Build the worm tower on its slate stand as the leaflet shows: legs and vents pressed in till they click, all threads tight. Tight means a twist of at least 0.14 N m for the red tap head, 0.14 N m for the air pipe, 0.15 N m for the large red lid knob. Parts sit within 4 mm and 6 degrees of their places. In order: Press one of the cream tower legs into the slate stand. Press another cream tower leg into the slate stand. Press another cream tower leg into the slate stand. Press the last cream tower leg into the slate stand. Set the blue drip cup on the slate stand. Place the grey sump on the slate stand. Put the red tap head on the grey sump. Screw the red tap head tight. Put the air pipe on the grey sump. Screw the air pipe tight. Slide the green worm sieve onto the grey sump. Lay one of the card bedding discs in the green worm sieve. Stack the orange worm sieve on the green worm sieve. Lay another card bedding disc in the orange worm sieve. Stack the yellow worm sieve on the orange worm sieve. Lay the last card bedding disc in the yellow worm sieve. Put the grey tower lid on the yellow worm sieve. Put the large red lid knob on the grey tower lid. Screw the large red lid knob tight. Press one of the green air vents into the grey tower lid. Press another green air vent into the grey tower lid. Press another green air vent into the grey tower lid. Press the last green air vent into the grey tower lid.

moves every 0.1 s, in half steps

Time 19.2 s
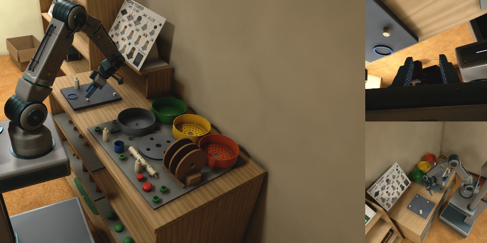C535 R406706585445583487519497402044e408596540

R562512398509478466500
R562510398510478467500
R561510401510476467500
R564510402510476469500
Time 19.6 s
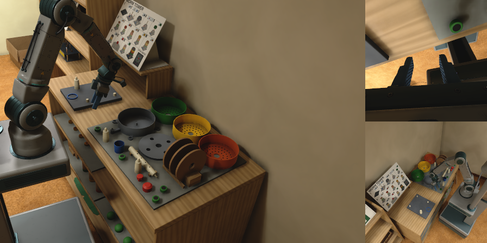C535 R418708564467594487533499406044e402588528

R562510403512476468500
R562508403515478469500
R560506404515478469500
R560506408516478471500
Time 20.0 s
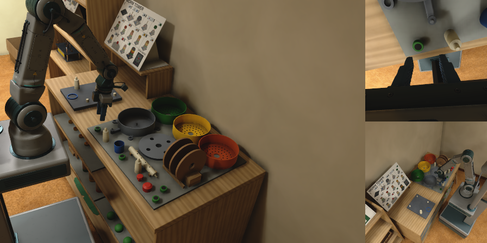C535 R430710545489599494547500412044e396582515

R549506424514482476500
R538504442510486483500
R520502467506492489500
hold
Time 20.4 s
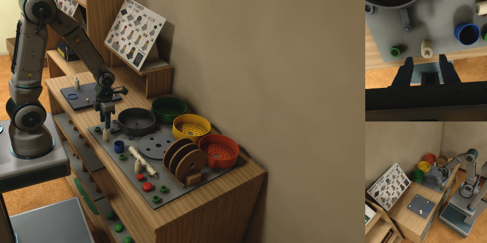C535 R437710535500600501554501416044e393580508

hold
hold
hold
R502526499
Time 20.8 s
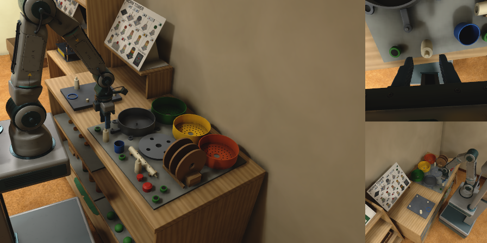C535 R437711535500600500554500416044e393580508

R504554500
R504578500498500501500
R502582499
R499572498
